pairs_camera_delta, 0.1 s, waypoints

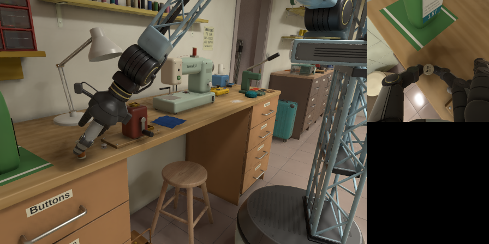R -287 63 669, -62 76 19, -16 -36 92, 17, tips 0 -21 175, 30 113 166, 0 19 178, -30 113 166. Camera 327, 3 -95 -32

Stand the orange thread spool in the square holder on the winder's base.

position x=+22 y=-67 z=-3 grip=-14 thumb thumb_x=+0 thumb_y=+10 thumb_z=-3 index index_x=+0 index_y=-13 index_z=+8 middle middle_x=+0 middle_y=-14 middle_z=-5 ring ring_x=+0 ring_y=-13 ring_z=+8
